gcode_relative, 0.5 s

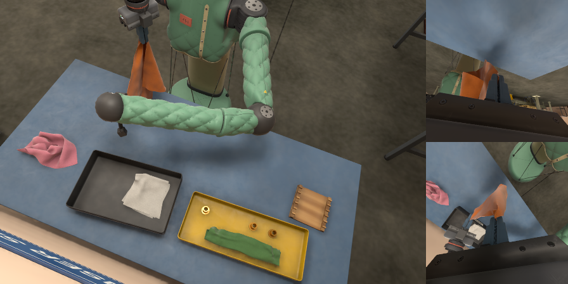R 557 -27 439, 0 0 -100, -89 46 0, 2. L 708 -46 244, -54 -22 -81, 31 -95 5, 2. Base. Camera 1150 373 1089, -45 -8 -89, -35 93 9

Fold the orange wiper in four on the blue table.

T1 G91 G1 X-26.7 Y35.9 Z-28.5 A0.3 B0.2 C1.1 S0.0
T2 G91 G1 X17.0 Y34.7 Z35.2 A4.0 B-12.9 C-5.5 S0.0
